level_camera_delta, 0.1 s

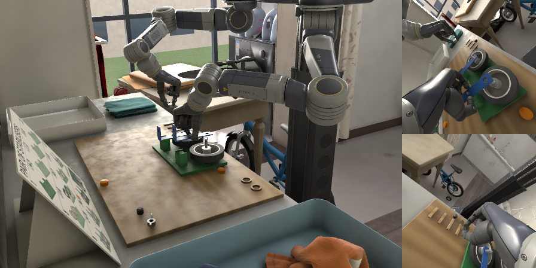R -130 416 1366, 0 100 0, 87 0 49, 5, tips 17 33 125, 16 61 126, 6 45 63, -10 43 56, -22 42 51. L -51 446 1087, -17 98 -5, 38 1 -92, 11, tips 17 -29 107, 17 -65 108, 6 -45 62, -10 -43 56, -22 -42 50. Base. Camera 555, -1 37 93, 100 3 0

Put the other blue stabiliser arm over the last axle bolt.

R500500500500500500495t501516495i502484495m500500500r500500500l500500500 L498505504500493500489t501488494i502511494m500501501r500500500l500500501 B500500500
